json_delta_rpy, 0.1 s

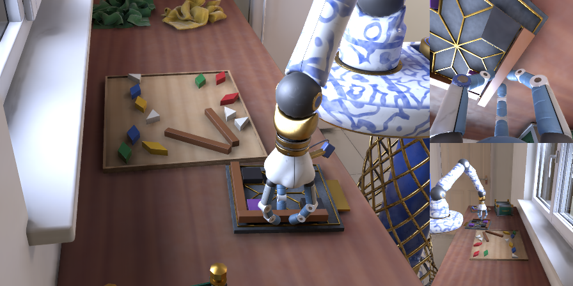R 364 354 39, 0 0 -100, 13 99 0, 23, tips 0 -21 147, 16 10 146, -15 10 146. Base. Camera 640 1050 667, -17 -82 -54, -98 18 3

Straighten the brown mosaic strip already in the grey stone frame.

{"arm": {"position": {"x": -0.2, "y": -0.3, "z": -3.8}, "grip": 0.06}}
